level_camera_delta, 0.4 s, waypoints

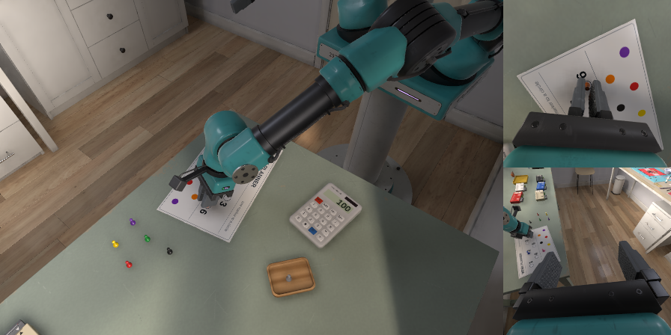R -86 414 884, -77 34 -54, -62 -20 76, 94. L -128 681 443, -33 93 -18, -49 0 87, 11. Camera 710, -3 79 62, 100 4 0

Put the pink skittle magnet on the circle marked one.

L500496500500500500514
